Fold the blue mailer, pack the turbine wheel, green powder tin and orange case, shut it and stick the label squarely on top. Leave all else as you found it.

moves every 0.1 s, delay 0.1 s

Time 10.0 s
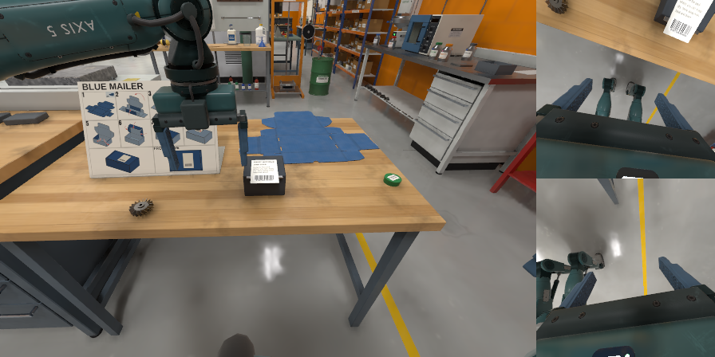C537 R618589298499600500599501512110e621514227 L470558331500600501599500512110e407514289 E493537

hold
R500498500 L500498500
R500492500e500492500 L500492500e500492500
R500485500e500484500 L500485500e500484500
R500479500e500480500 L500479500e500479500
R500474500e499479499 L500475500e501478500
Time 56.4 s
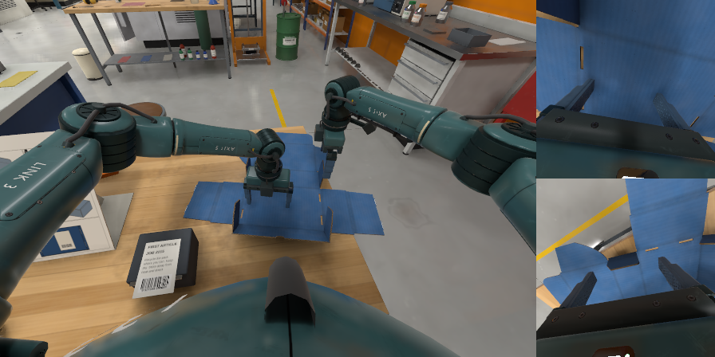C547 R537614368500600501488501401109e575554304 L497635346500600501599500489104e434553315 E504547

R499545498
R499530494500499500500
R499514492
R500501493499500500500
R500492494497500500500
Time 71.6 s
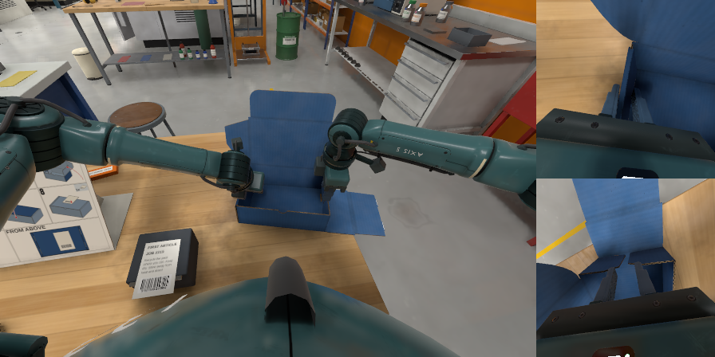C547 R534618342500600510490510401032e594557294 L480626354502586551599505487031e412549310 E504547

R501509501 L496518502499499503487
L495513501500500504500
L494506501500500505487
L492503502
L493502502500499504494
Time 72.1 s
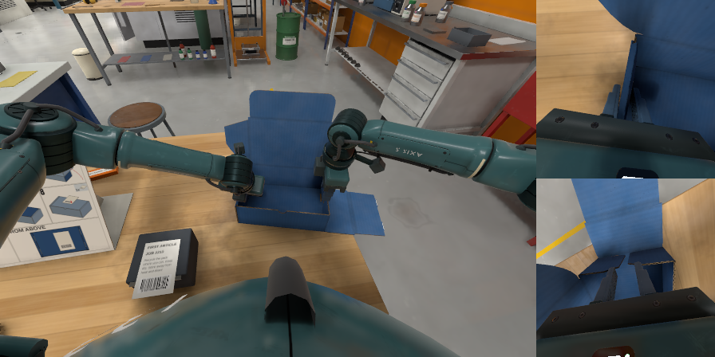C547 R534618342500600509490509401032e594557294 L479631355499586550599509487020e414551311 E504547

L492502502500499505500
L493501503500499505493
L492500503500499505500
L492501503501499505500
hold
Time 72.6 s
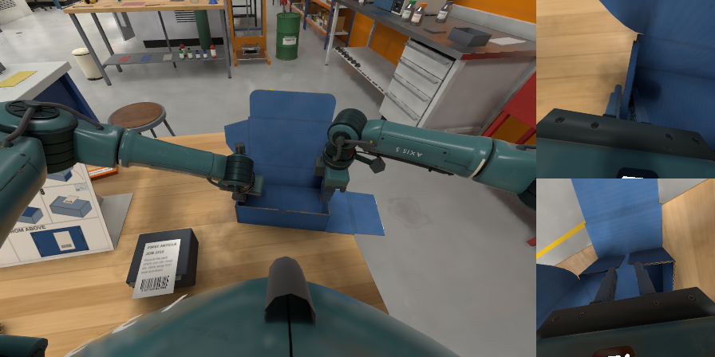C547 R534618342500600510490509401032e594557294 L478630355496586550599512487015e414550311 E504547

hold
hold
hold
hold
hold
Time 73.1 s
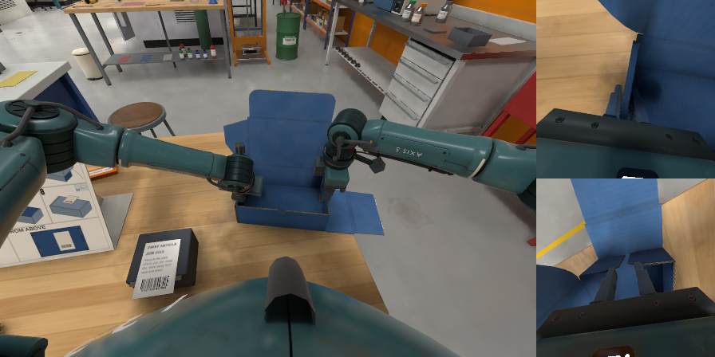C547 R534618342500600510489510401032e594557294 L478630354496586550598512487015e414550311 E504547

L494504504501499504506
L493507504501499505508
L493509505
L493510505501499505500
L493511505
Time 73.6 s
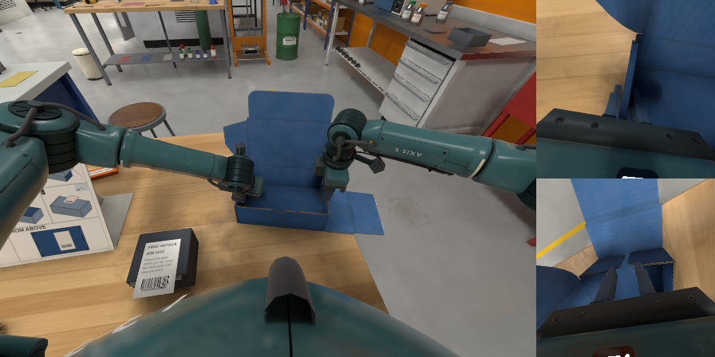C547 R534618342500599510489510401031e594557294 L478631355495586550598513487017e415550312 E504547

L493511505500499505510
L492512505501498506500
L492511506502499507500
L492514505501499506500
L492516505501499505500
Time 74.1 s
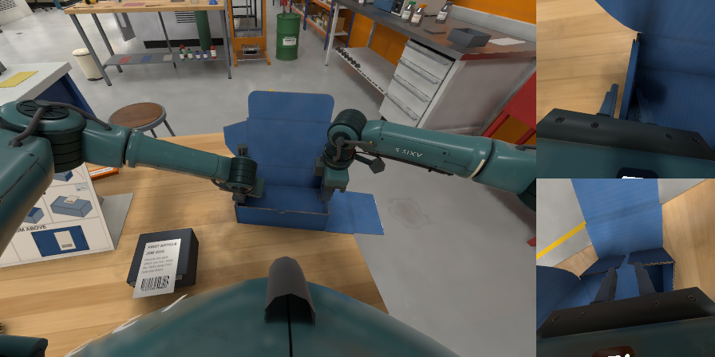C547 R534618342500599510489510401031e594557294 L477631355489585551597520487027e418550313 E504547

L492520505501499505500
L492523505
L492523505502498503494
hold
L492522505502498503500
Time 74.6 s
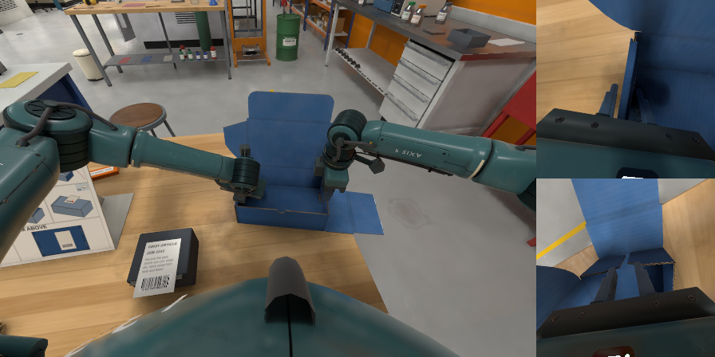C547 R534618343500599511489511401031e594557295 L477632356487585550596522486027e418551313 E504547

hold
hold
hold
hold
L490523505
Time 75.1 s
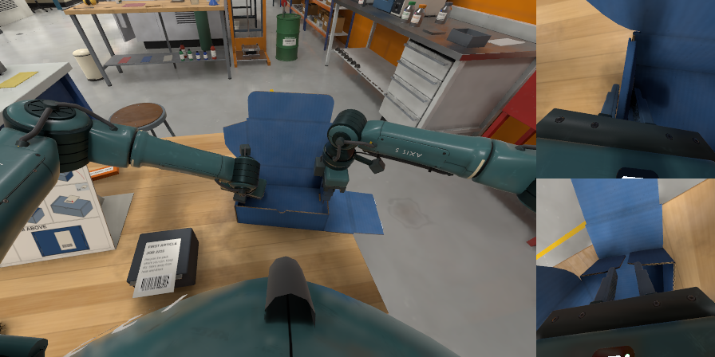C547 R534618343500599511489511401031e594557295 L477632356488586550597522486023e418551313 E504547

L490525505
hold
hold
L490525505
hold
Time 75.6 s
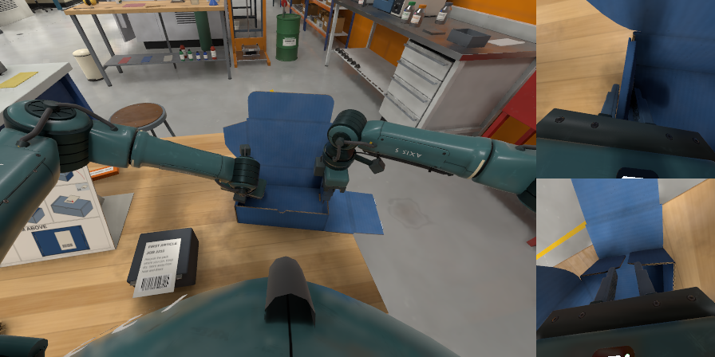C547 R534618343500599511489511401031e594557295 L477632356488586550597522486023e418551313 E504547

hold
L490520505502497503500
L490514504502497502500
L491509504
L491503504503497501500
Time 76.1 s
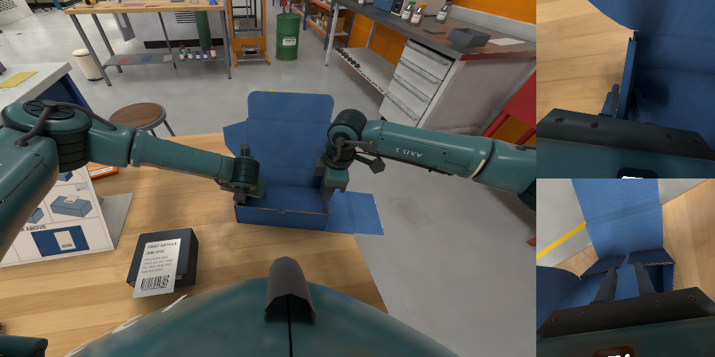C547 R534618342500599510490510401031e594557294 L477632355488586549597521486023e418551313 E504547

L491498504503498500500
L493494504503498500485
L497494504503499499500
L499497503502500498500
L498500503
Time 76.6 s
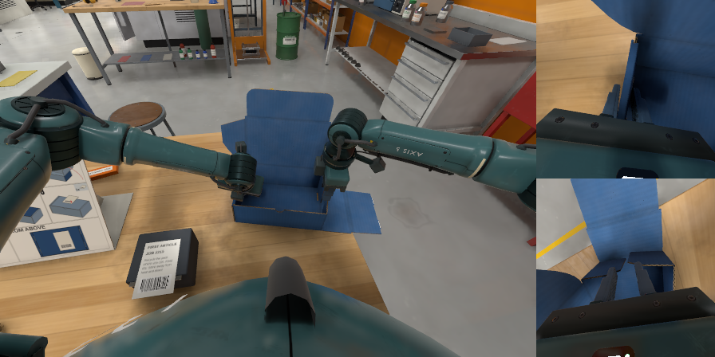C547 R534618342501600510490510401032e594557294 L476629355491586549598517488017e414549311 E504547

hold
L496503503502499504500
L496503503502499504494
hold
hold
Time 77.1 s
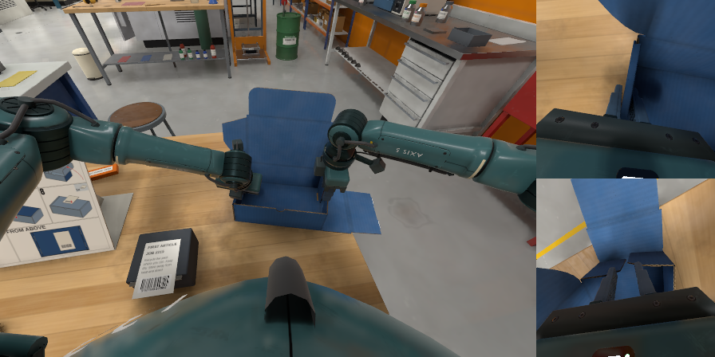C547 R534618342501599510490510401032e594557294 L476629355494587549598513488014e413549311 E504547

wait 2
L496507503
L496511503
L496514502
L496514502
L496515502
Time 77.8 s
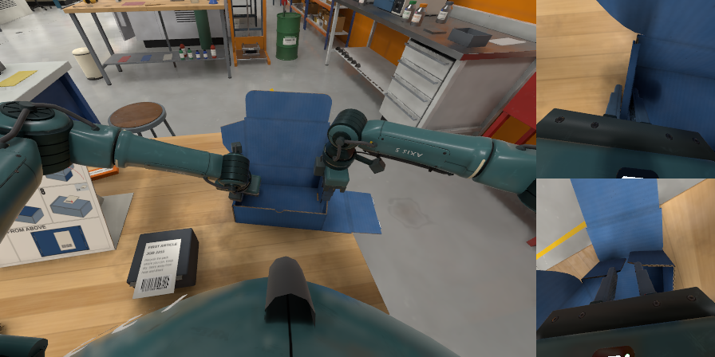C547 R534618342501599510489510401031e595557294 L477631355497587549599511487015e413550311 E504547

L496518502
L496518502502498508500
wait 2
L496519502
L495519502502498508504
L493519502
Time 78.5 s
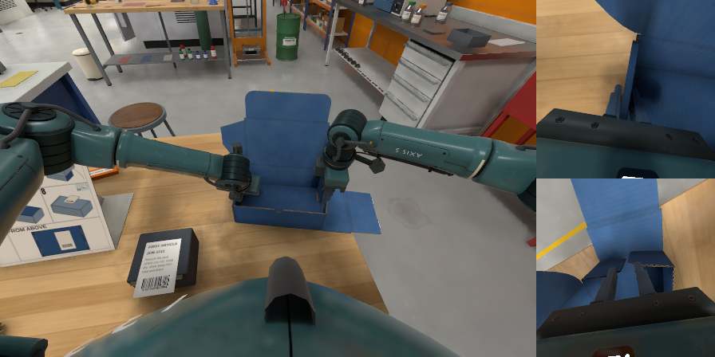C547 R534618343501599511489511401031e595557294 L476631356496587549598512487015e413551311 E504547

L493519502502498508505
L492519503
L491519503
hold
L491519503501497507510
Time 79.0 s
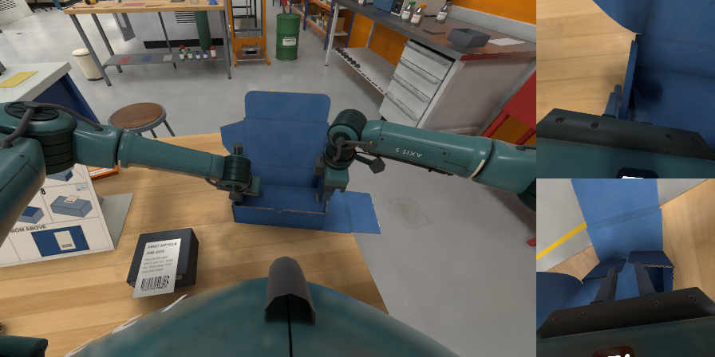C547 R534618343500599511489511401031e594557294 L476631356494586550598514487017e414551312 E504547

L490520503502497509500
L491517503503499507500
L492518503502499506500
L491520503503499506500
L491523503
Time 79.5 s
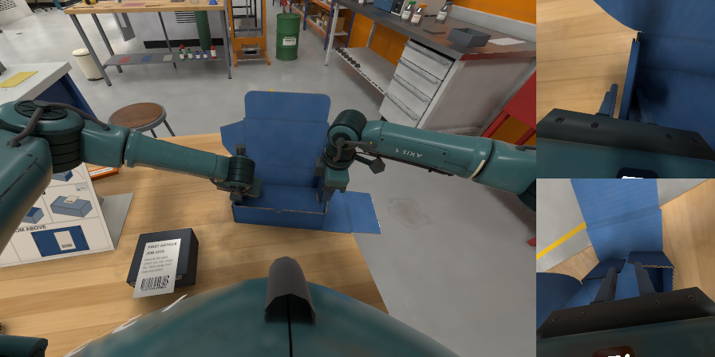C547 R534618343500599511489511401031e594557294 L475632356487586549597521488028e416551312 E504547

L491525503
L491525503503498504494
hold
hold
L489523503503497504500
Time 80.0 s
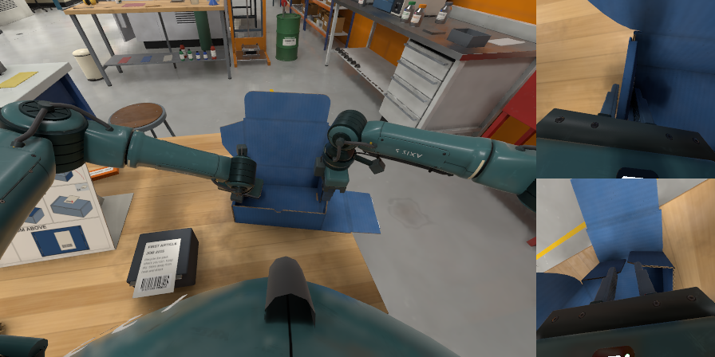C547 R534619343500599511489511401031e594557295 L475633356488586549597522486024e417551313 E504547

hold
hold
hold
hold
hold
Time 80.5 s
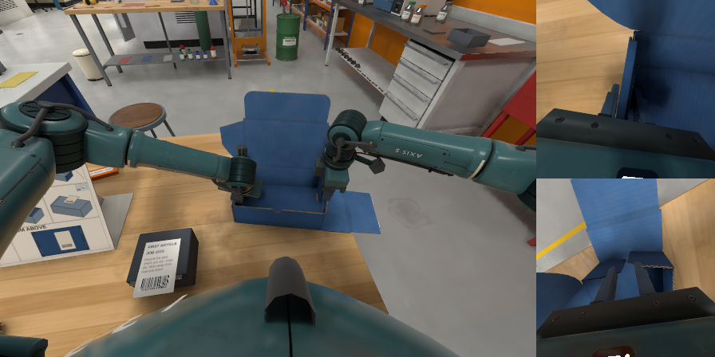C547 R534618343500599511489511401031e594557295 L475633356488586549597522487024e417551313 E504547

hold
hold
hold
R501498500494500500510 L490520503503497502500
R503490499490499500503 L491518503503497501500
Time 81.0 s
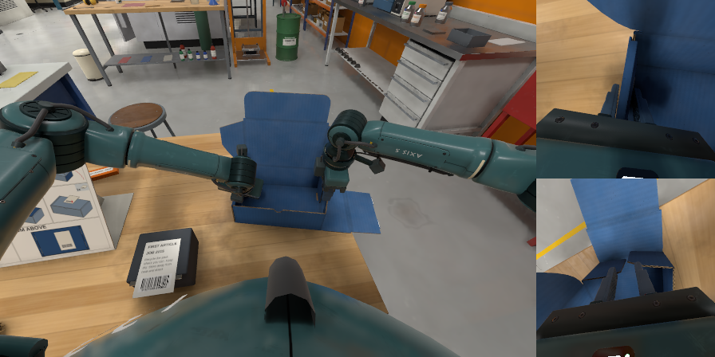C547 R534618343500599511490511401031e594557294 L475633356487586549597522487024e417551313 E504547

R510488499492489500500 L493516503503498500500
R520492499496478500485 L494514503503498499500
R527498499499472500500 L494513503
R529501499499471500493
R529502499499470500500
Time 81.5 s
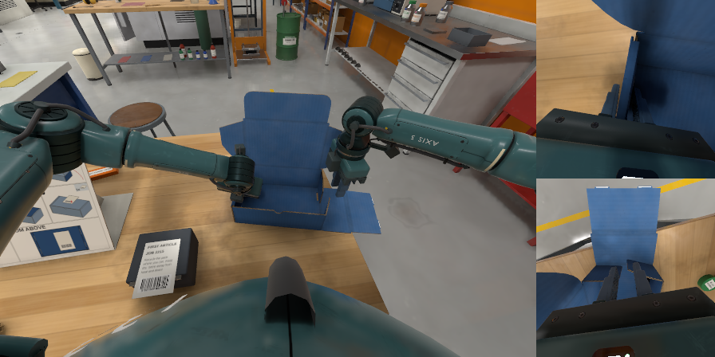C547 R544614340500600501523501403021e600554290 L475633355489587548598519488023e416551312 E504547

R529505500499470500495
R530508501499470500500
R531511501500470500496
R531513501500470500500
R531515501499471499500
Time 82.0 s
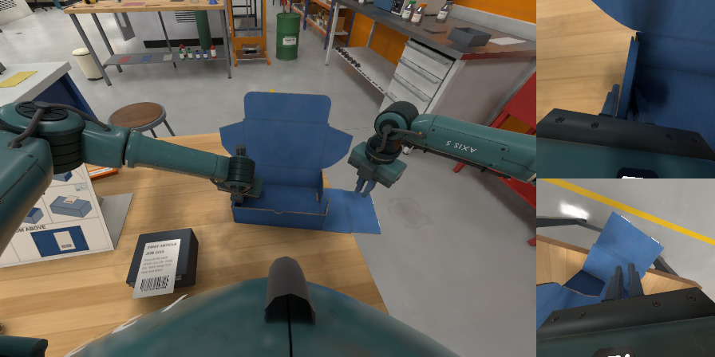C547 R558617340499600501568501426010e607553284 L475633355489587548598519488023e416551312 E504547

R531514502499471499500
R531514502499470500490
R531514502499470500500
R529514501500472500500
R517509502500482500500
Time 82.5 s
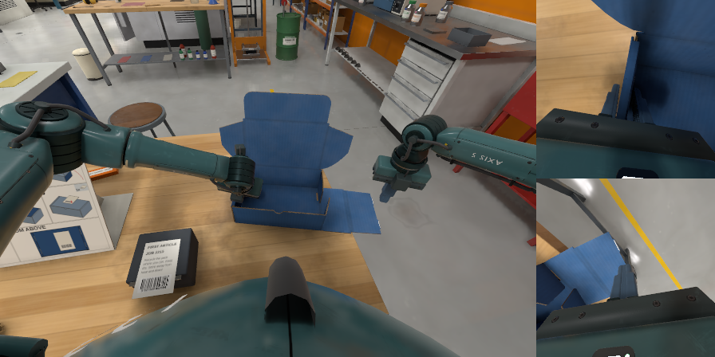C547 R576624340500600500596500474000e613554277 L475633355489587548598519488023e416551312 E504547

hold
hold
hold
hold
hold
R499500501
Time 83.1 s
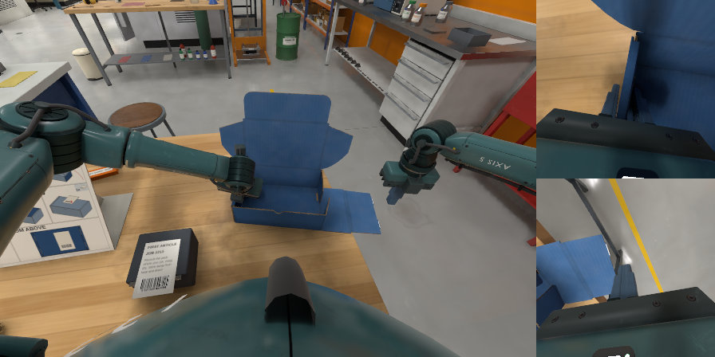C547 R580626340500600500599500489000e614555276 L475633355489587548598519488023e416551312 E504547

hold
hold
hold
R495517503
R490532503
R490530502499499499500
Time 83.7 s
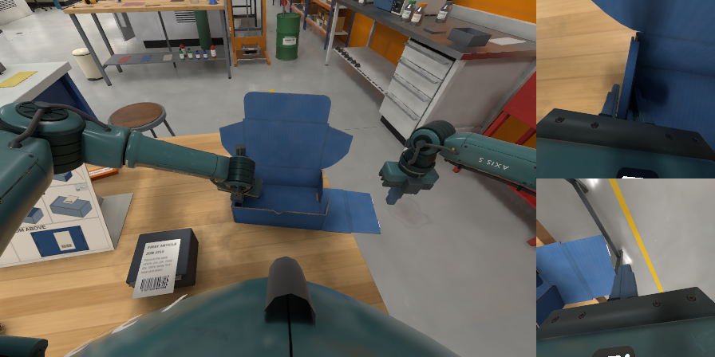C547 R579630341500600500599500489000e612558277 L475633355489587548598519489023e416551312 E504547

R492518502
R492508503500500500500
R490502502
R493496502
R493491501
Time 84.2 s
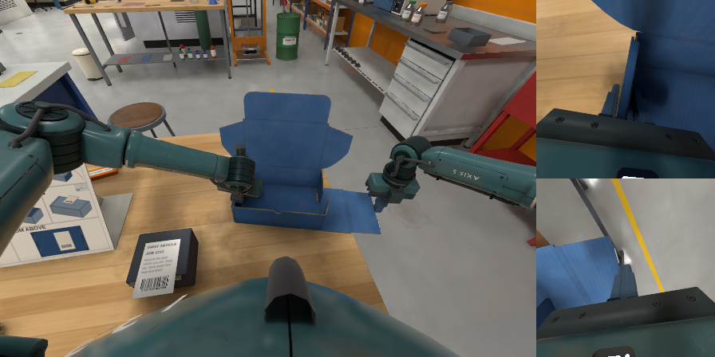C547 R575636341501600500599499489000e610559280 L475633355489587548598519489023e416551312 E504547

R492485502
R489481502
R486478503
R482478503e498489505
R478480503
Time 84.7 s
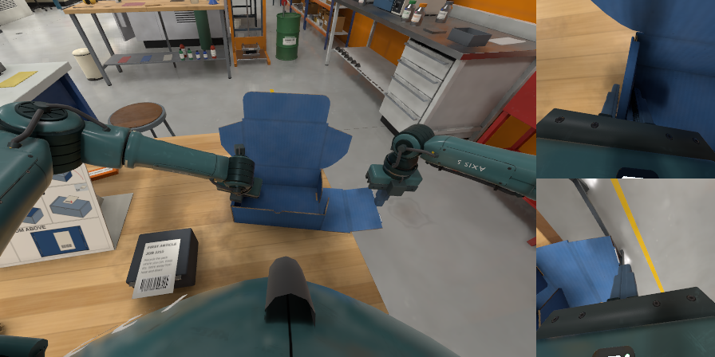C547 R572628341501600500599499489000e610557280 L475633356489587549598519489023e416551312 E504547

R478484503
R495497501500500502500
R515510499500500503500
R524520498500500506500
R521524498500500509500
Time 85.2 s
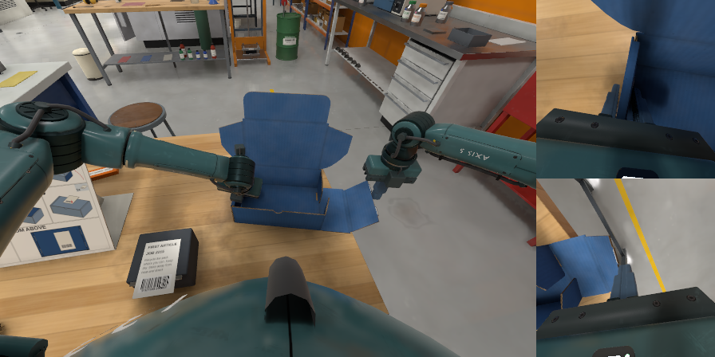C547 R571624341498600500599502489000e612555279 L475633355489587549598519489023e416551312 E504547

R513528499501500511500
R505528501501500512500
R502518501501500508500
hold
hold
